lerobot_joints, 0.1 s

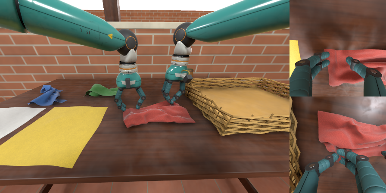R joints 85 37 -79 66 90 -77 -57, 560 -118 47, -1 4 -100, -23 97 5, 0, tips 0 -6 143, 12 6 145, -12 6 146. L joints 88 29 -84 66 -92 75 -31, 538 59 27, 0 1 -100, 6 -100 -1, 41, tips 0 29 145, 12 -29 147, -12 -28 147. Torso joints 479. Base. Head 0 29. Camera 199 0 260, 88 0 -48, 0 -100 0
{"right_j1.pos": 85.3, "right_j2.pos": 36.6, "right_j3.pos": -78.9, "right_j4.pos": 66.0, "right_j5.pos": 89.5, "right_j6.pos": -76.8, "right_j7.pos": -56.9, "right_grip.pos": 0, "right_thumb_x.pos": 0.0, "right_thumb_y.pos": -6.0, "right_thumb_z.pos": 143.5, "right_index_x.pos": 11.5, "right_index_y.pos": 5.7, "right_index_z.pos": 145.2, "right_middle_x.pos": -11.5, "right_middle_y.pos": 6.5, "right_middle_z.pos": 145.8, "left_j1.pos": 87.7, "left_j2.pos": 29.2, "left_j3.pos": -84.0, "left_j4.pos": 66.4, "left_j5.pos": -92.2, "left_j6.pos": 75.2, "left_j7.pos": -30.9, "left_grip.pos": 32, "left_thumb_x.pos": 0.0, "left_thumb_y.pos": 29.4, "left_thumb_z.pos": 145.4, "left_index_x.pos": 11.5, "left_index_y.pos": -28.6, "left_index_z.pos": 146.7, "left_middle_x.pos": -11.5, "left_middle_y.pos": -28.4, "left_middle_z.pos": 146.8, "t1.pos": 478.8, "forward.pos": 0.0, "left.pos": 0.0, "turn_left.pos": 0.0, "pan.pos": 0.0, "tilt.pos": 28.7}

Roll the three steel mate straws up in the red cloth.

{"right_j1.pos": 85.2, "right_j2.pos": 36.6, "right_j3.pos": -78.9, "right_j4.pos": 65.9, "right_j5.pos": 89.5, "right_j6.pos": -76.8, "right_j7.pos": -56.9, "right_grip.pos": 0, "right_thumb_x.pos": 0.0, "right_thumb_y.pos": 2.1, "right_thumb_z.pos": 139.4, "right_index_x.pos": 11.5, "right_index_y.pos": -1.3, "right_index_z.pos": 142.0, "right_middle_x.pos": -11.5, "right_middle_y.pos": -1.5, "right_middle_z.pos": 142.5, "left_j1.pos": 87.3, "left_j2.pos": 28.9, "left_j3.pos": -84.2, "left_j4.pos": 66.0, "left_j5.pos": -92.5, "left_j6.pos": 74.7, "left_j7.pos": -30.9, "left_grip.pos": 33, "left_thumb_x.pos": 0.0, "left_thumb_y.pos": 29.9, "left_thumb_z.pos": 145.4, "left_index_x.pos": 11.5, "left_index_y.pos": -29.2, "left_index_z.pos": 146.6, "left_middle_x.pos": -11.5, "left_middle_y.pos": -29.1, "left_middle_z.pos": 146.7, "t1.pos": 478.9, "forward.pos": 0.0, "left.pos": 0.0, "turn_left.pos": 0.0, "pan.pos": 0.1, "tilt.pos": 28.7}
